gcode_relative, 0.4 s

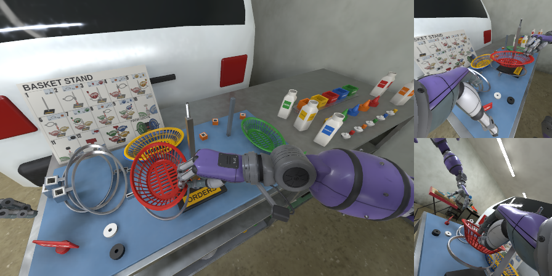R 377 -8 945, 21 61 -77, 24 73 64, 0, tips 16 42 123, 24 56 125, 6 55 125, -10 43 56. L 315 331 949, -17 -47 -87, -94 35 0, 96, tips 15 12 123, 21 -106 124, 4 -106 125, -13 -107 122. Base. Head -11 44. Camera 180 -16 1273, 71 -14 -69, -19 -98 0

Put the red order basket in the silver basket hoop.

T1 G91 G1 X0.6 Y1.2 Z-9.9 A-2.7 B1.6 C0.9 S0.0
